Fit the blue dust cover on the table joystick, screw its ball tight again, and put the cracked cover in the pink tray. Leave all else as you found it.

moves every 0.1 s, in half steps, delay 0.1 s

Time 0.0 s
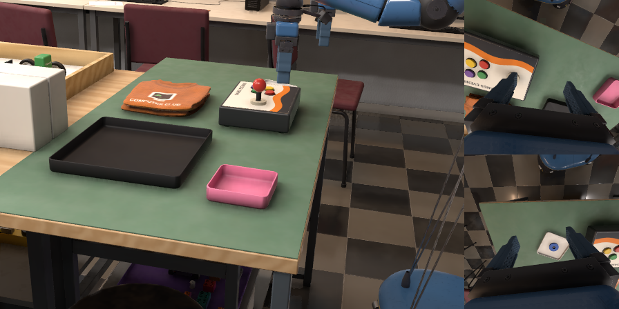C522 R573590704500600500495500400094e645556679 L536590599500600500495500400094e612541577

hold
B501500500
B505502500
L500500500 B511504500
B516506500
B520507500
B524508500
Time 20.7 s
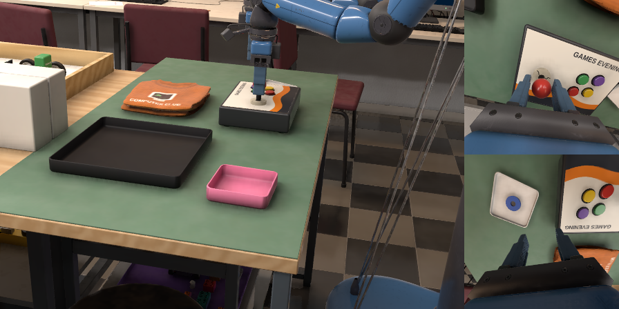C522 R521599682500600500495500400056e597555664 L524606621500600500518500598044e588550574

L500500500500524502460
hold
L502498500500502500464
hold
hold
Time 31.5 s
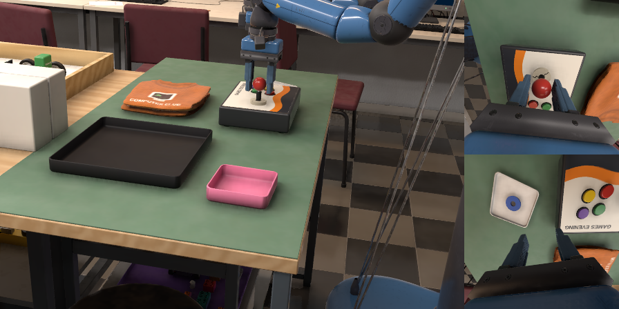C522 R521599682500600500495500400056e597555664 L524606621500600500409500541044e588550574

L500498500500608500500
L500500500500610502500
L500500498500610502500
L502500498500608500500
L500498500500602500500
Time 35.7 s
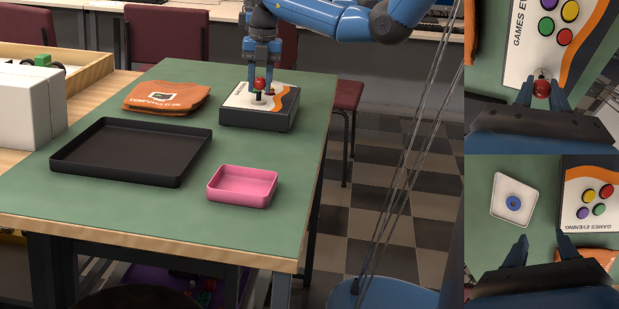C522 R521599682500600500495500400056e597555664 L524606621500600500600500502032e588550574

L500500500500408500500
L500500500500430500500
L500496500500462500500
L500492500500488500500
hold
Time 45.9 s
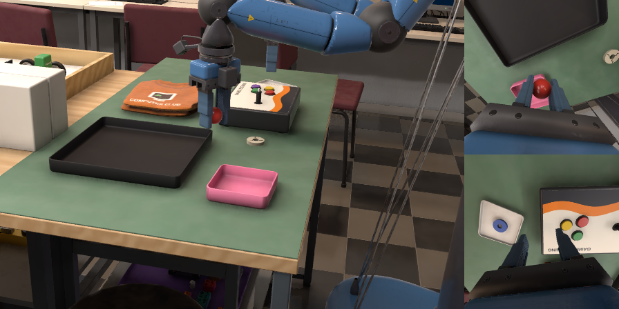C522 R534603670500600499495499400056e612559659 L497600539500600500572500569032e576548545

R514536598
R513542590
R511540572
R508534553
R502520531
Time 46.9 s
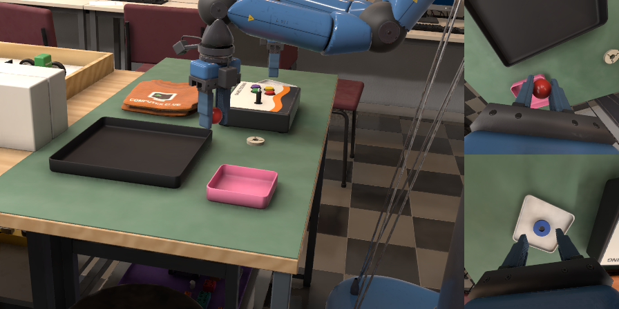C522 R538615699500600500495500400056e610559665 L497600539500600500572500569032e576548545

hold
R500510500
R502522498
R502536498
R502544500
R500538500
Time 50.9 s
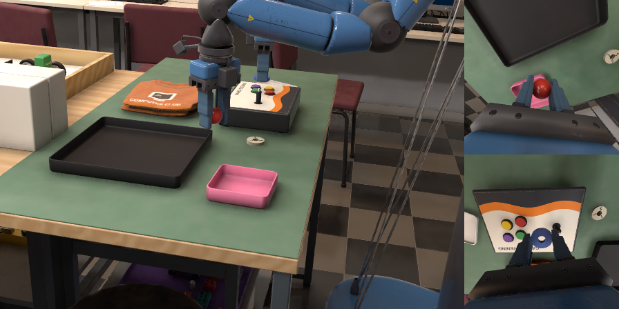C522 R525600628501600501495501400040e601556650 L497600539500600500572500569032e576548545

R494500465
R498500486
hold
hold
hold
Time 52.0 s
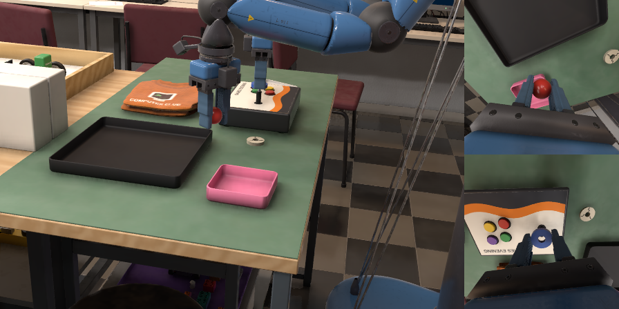C522 R524603621501600500495500400040e598555647 L497600539500600500572500569032e576548545

R500536500
R500534500
R500528500
R500522500500500502516
R500512500
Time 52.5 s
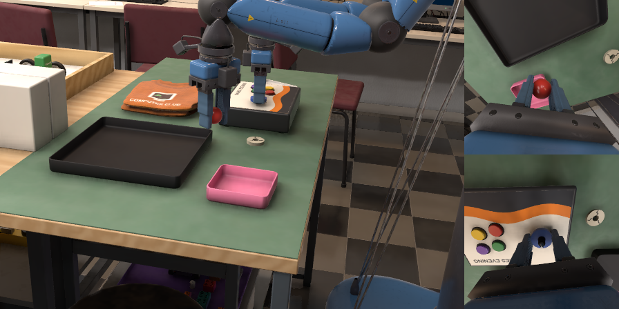C522 R524612621500600500495500400040e599555647 L497600539500600500572500569032e576548545

hold
hold
hold
hold
hold
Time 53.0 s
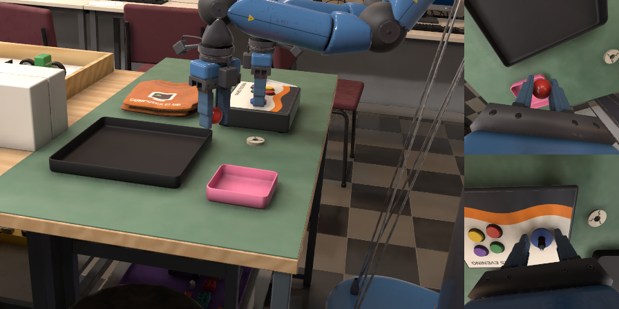C522 R524613621500600500495500400051e600556647 L497600539500600500572500569032e576548545

hold
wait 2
R502486500
R502472500
R500454500
R500442502 L502498502
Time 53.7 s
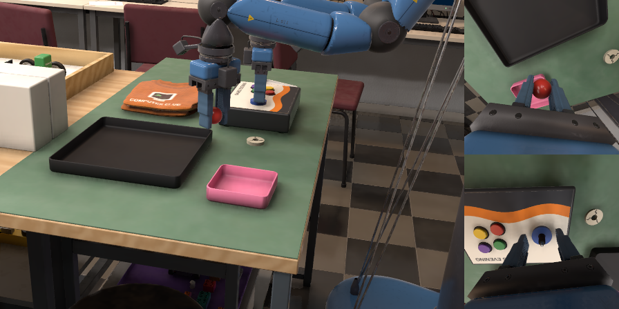C522 R524610621500600500495500400056e600556647 L497600539500600500572500569032e576548545

R498452516 L504498513
R500472534 L509500525
R499488560 L516500548
R496496582 L526498570
R496500596 L532498587
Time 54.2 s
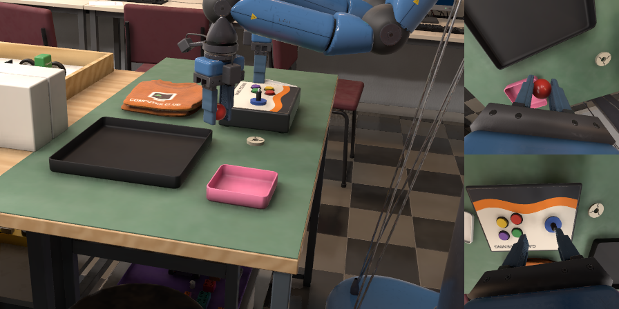C522 R523600631500600500495500400056e600556649 L500600547500600500572500569032e578549548

R498500600 L533498595
R498500600 L535500595
R496498600500500500538 L535500595
R495498602 L533500595
R494496600 L533500595
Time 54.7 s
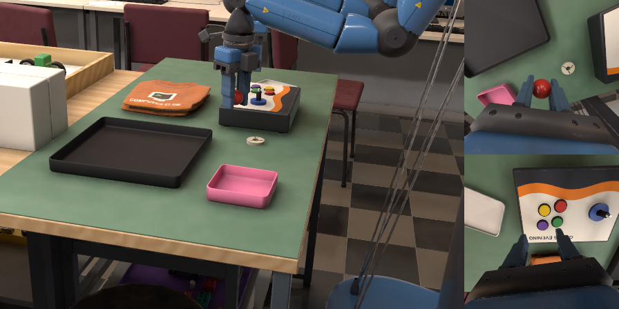C522 R522600659500600499495499400056e601557657 L509600573500600500572500569032e586553556

R495496592 L535500595
R496496582 L535500595
R499496560 L535500595
R500496536 L535500595
R500498514 L533498593
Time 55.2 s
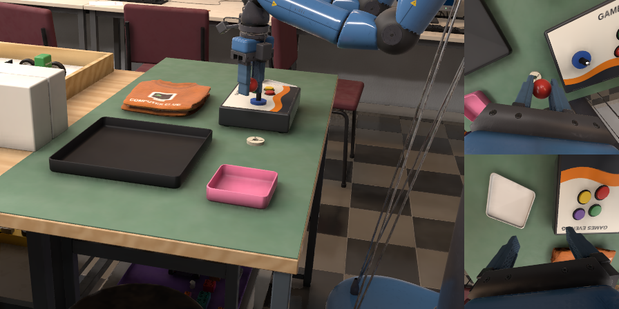C522 R521599680500600499495499400094e598555663 L518600600500600500572500569032e589553564

R500500502 L530498586
R500500500 L524500569
L518500551
L510498530
L504498515
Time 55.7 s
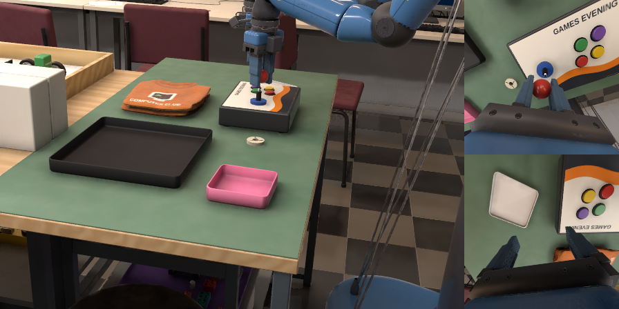C522 R521599682500600500495500400094e597555664 L525600619500600500572500569032e589551573

hold
hold
hold
hold
hold
L500504502
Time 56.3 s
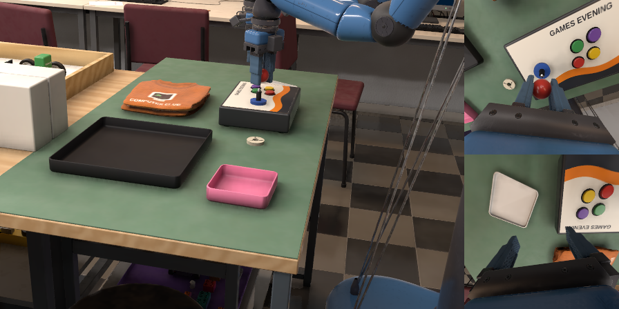C522 R521599681500600500495500400094e597555664 L525600620500600500572500569032e589551573

L498510504
L496512503
L496510503
L498508502
L498508502
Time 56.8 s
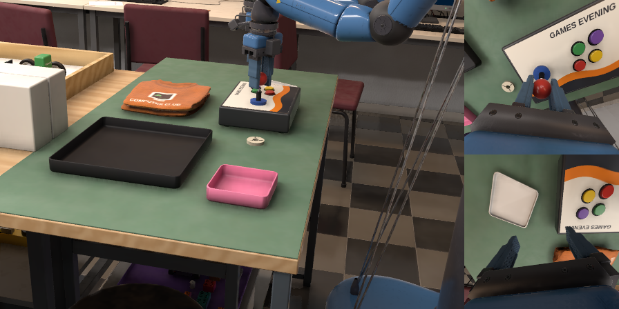C522 R521599681500600500495500400094e598555664 L524603621500600500572500569032e588550574

L500508500
L500508500
L500510500
L500510500500504500500
L500506500500528500500
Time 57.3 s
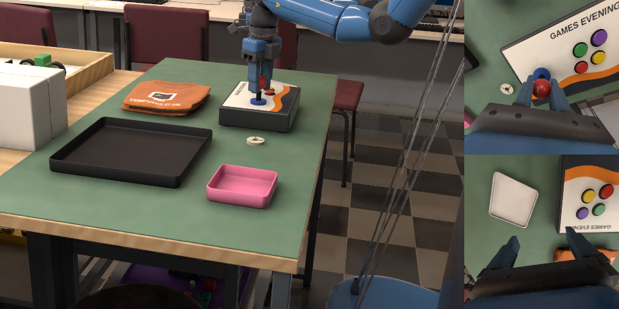C522 R521599681500600500495500400094e598555664 L524605621500600500572500569032e588550574

L502502498500556500500
L500500498500582500500
L500500500500600500500
L500500500500608500500
L500500500500610502500
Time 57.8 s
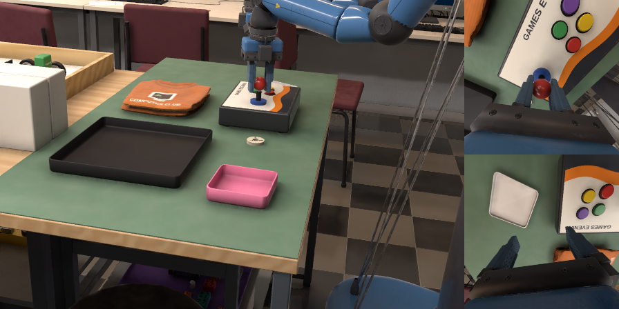C522 R521599682500600500495500400094e598555664 L524606621500600500600500507032e588550574

L500500500500608502500
L500500500500608500500
L500500500500610500500
L500500500500610500500
L500500500500610500500
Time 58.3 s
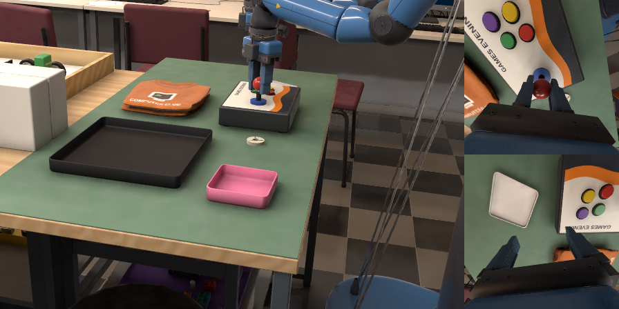C522 R521599681500600500495500400094e597555664 L524606621500600500556500417032e588550574

L500500500500608500500
L500500500500608500500
L500500500500610500500
L500500500500610500500
L502500500500610500500
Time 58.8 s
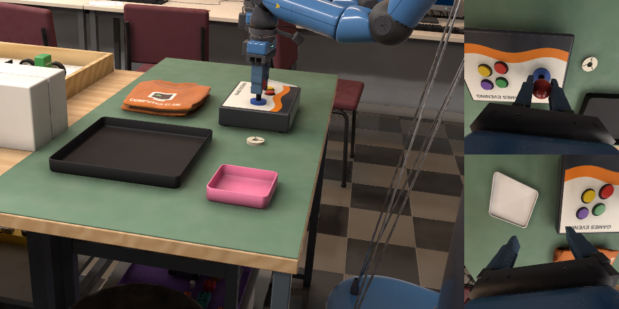C522 R521599681500600500495500400094e597555664 L524606621500600500456500410032e588550574

L502500500500610500500
L502500500500608500500
L500500500500608500500
L500500500500610500500
L502500500500610500500
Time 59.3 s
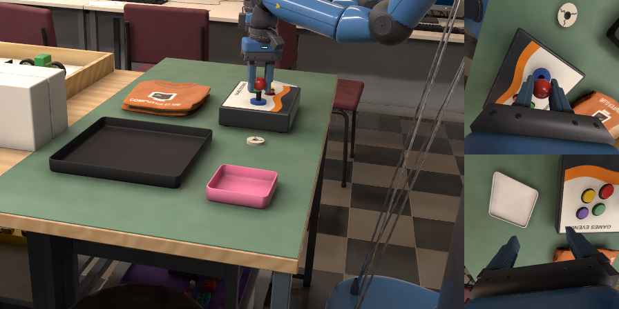C522 R521599681500600500495500400094e597555664 L524606621500600500400500492032e588550574

L502500500500610500500
L500498500500610500500
L500498500500608500500
L500498500500608500500
L502498498500610500500
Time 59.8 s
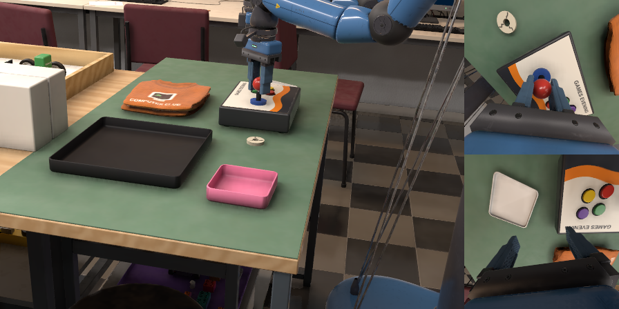C522 R521599682500600500495500400094e598555664 L524606621500600500443500582032e588550574

L502498498500610500500
L500498500500606500500
L500498500500590500500
L500498500500570500500
L500498500500540500500
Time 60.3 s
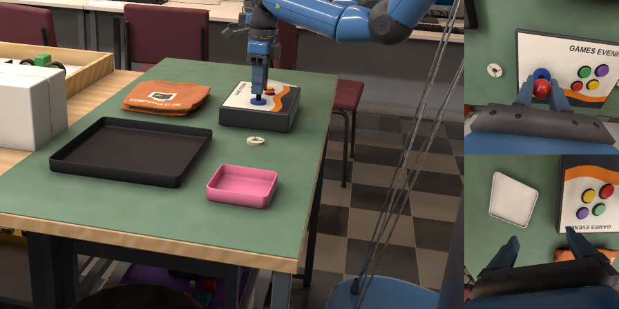C522 R521599682500600500495500400094e598555664 L524606621500600500534500594032e588550574

hold
hold
L500498498500500502512
hold
L500498500500500500500
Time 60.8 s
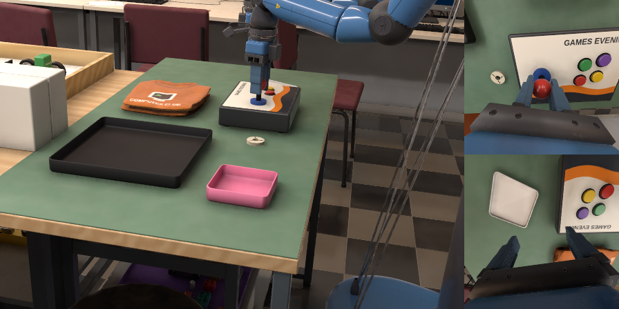C522 R521599682500600500495500400094e598555664 L524606621500600500544500590032e588550574

hold
hold
hold
L502500500500496500500
L502500500500474500500
L500500500500446500500
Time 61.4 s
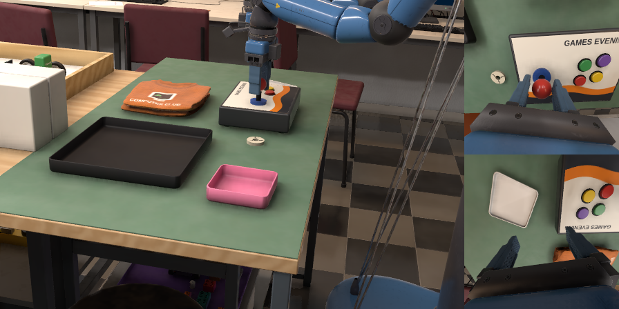C522 R521599681500600500495500400094e597555664 L524606621500600500544500590044e588550574

L500500498500420500500
L500500498500400500500
L500500500500392500500
L500500500500392500500
L502498500500392500500
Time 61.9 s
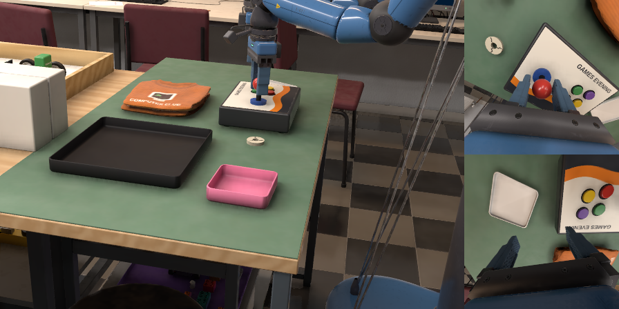C522 R521599681500600500495500400094e598555664 L524606621500600500467500594044e588550574

L502498500500390500500
L500500500500390500500
L500500500500392500500
L500500500500392500500
L500498500500390498500
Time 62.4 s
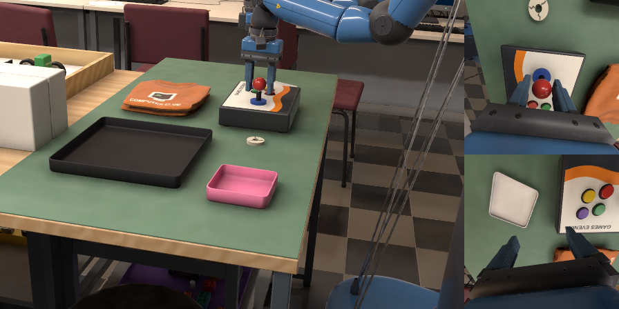C522 R521599681500600500495500400094e598555664 L524606621500600500402500519044e589550574

L500498500500390498500
L500500500500392500500
L500500500500392500500
L502500500500390500500
L500500500500390500500
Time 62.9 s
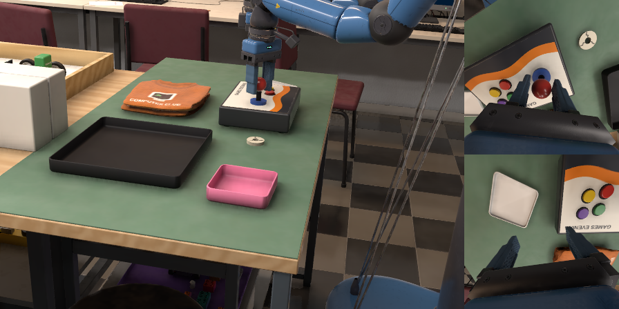C522 R521599682500600500495500400094e598555664 L524606621500600500434500425044e588550574

L500500500500392500500
L500498500500392500500
L500498500500390500500
L500500500500390500500
L502500498500392500500
